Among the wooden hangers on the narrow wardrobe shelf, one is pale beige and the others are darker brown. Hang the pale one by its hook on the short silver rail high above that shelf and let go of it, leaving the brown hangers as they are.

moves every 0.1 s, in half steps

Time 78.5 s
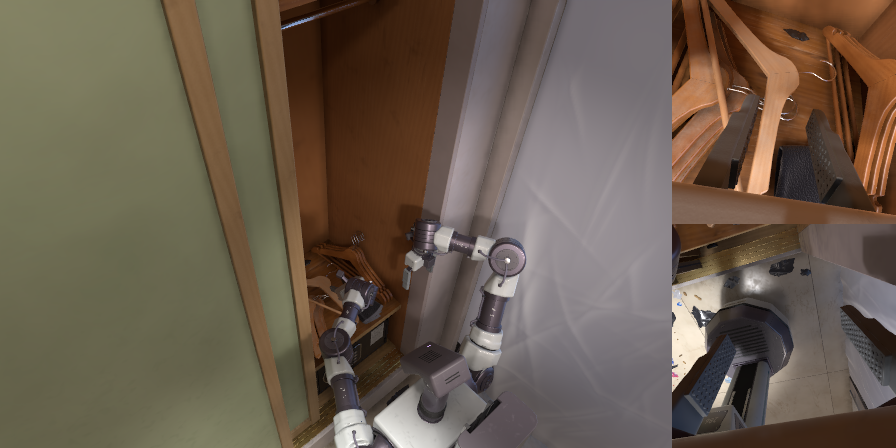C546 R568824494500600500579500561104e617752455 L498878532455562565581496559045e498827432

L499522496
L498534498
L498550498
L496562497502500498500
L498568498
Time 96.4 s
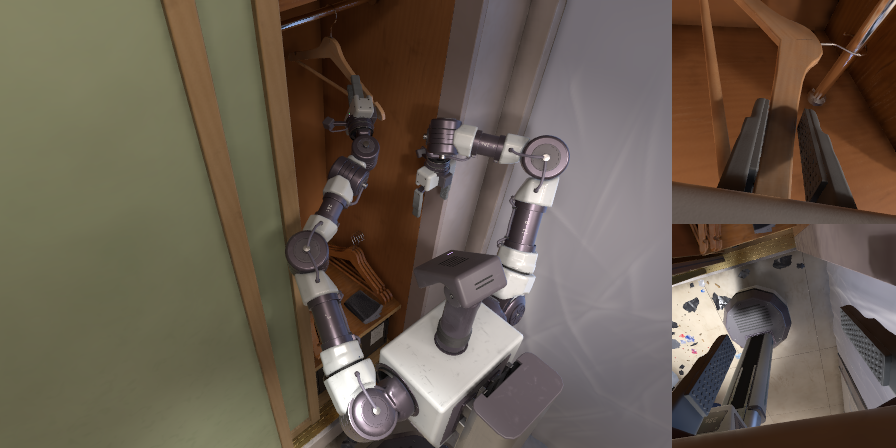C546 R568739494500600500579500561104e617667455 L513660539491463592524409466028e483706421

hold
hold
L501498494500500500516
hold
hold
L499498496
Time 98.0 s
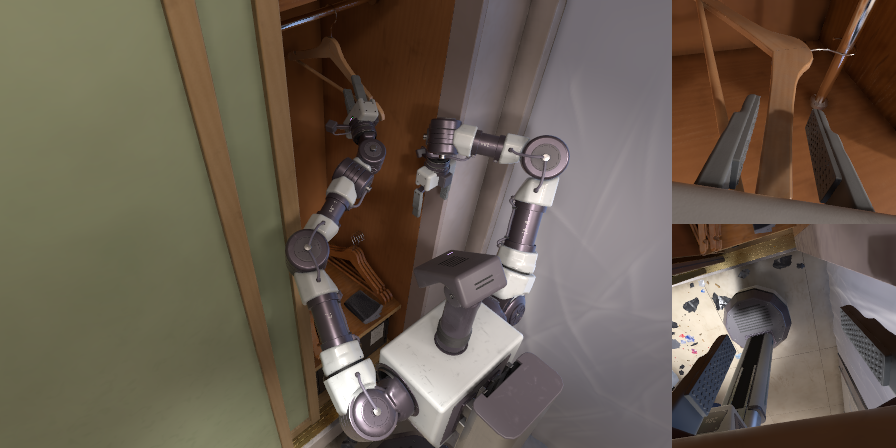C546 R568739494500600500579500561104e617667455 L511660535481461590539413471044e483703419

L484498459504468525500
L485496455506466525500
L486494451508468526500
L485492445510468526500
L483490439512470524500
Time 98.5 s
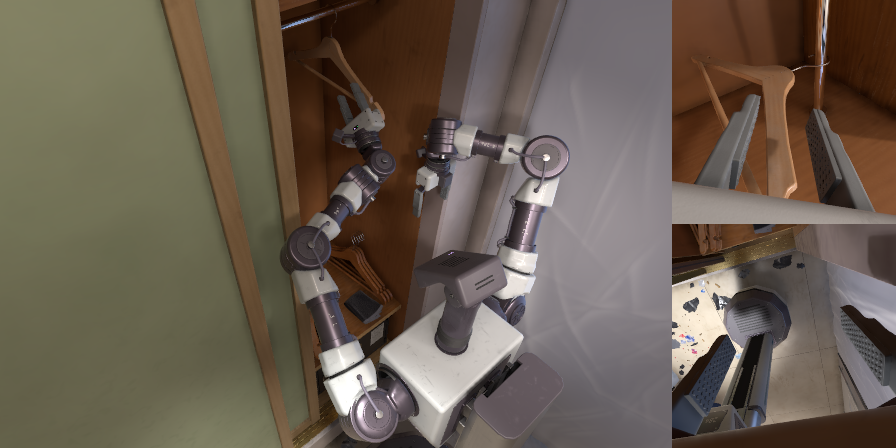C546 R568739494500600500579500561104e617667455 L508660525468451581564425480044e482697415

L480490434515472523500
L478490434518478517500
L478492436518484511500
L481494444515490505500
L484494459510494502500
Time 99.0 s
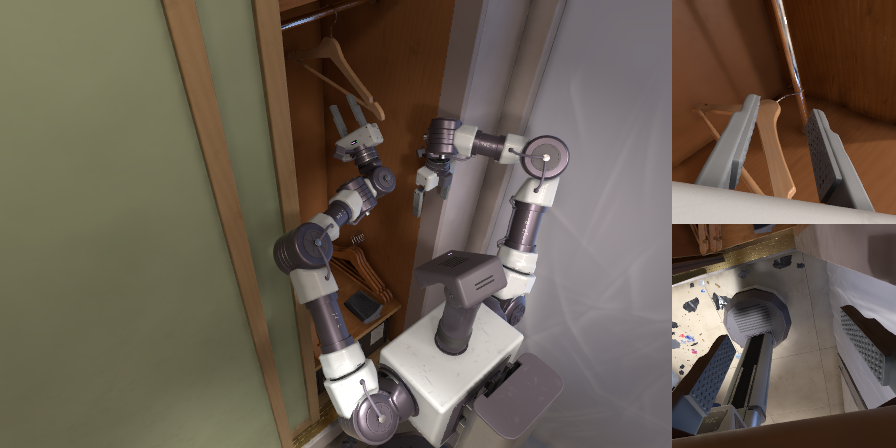C546 R568739494500600500579500561104e617667455 L503658511462437568576437483044e482687408

L492496476506496499500
L496498487
hold
hold
hold
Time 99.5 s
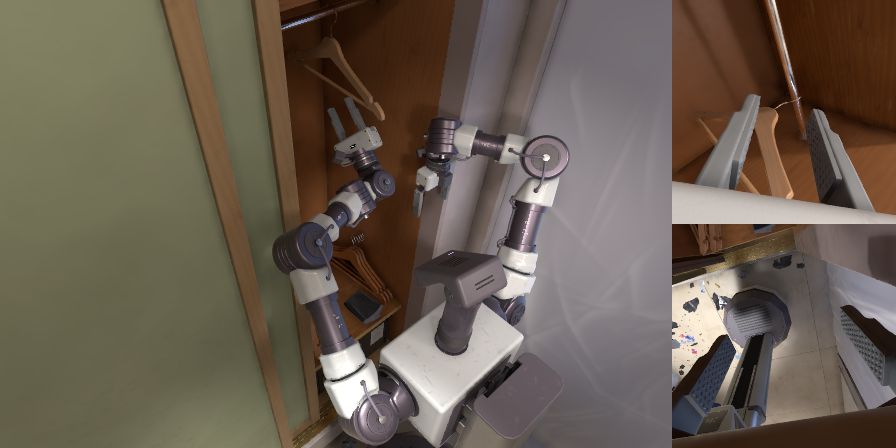C546 R568739494500600500579500561104e617667456 L502658508461435566576437483044e482686407

hold
hold
hold
hold
hold
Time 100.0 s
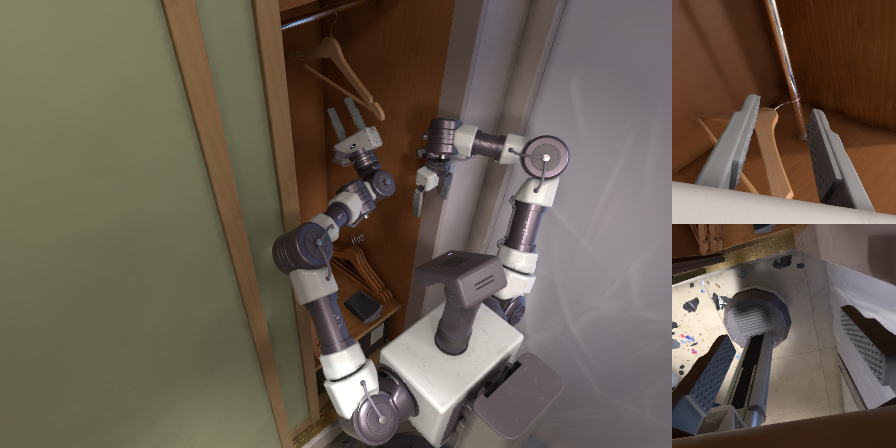C546 R568739494500600500579500561104e617667455 L502658508461436566576437483044e482686407

hold
hold
hold
hold
hold
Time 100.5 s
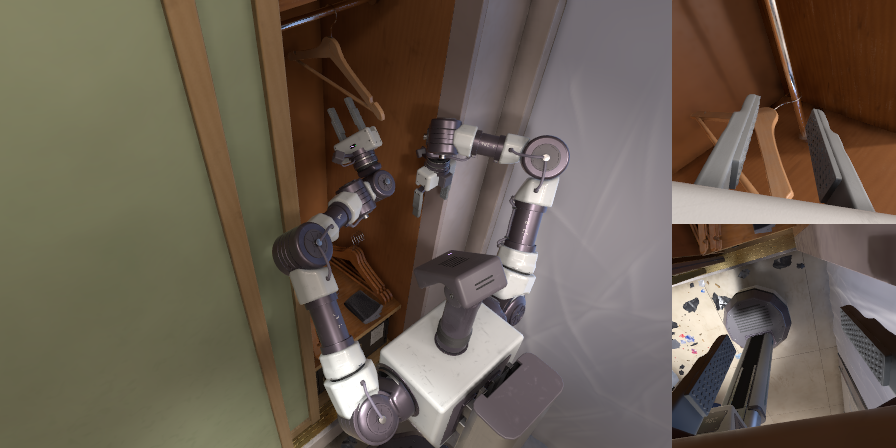C546 R568739494500600500579500561104e617667455 L502658508461436566576437483044e482686407

done
